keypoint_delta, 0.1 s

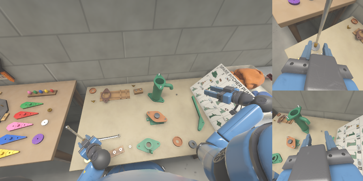R 442 515 419, -45 50 74, 85 0 52, 48. L -295 669 174, -67 57 47, 57 0 82, 39. Base. Camera 786, 0 78 63, 100 0 0

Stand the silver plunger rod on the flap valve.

R500500500 L499502501498500499499500499 B500500500
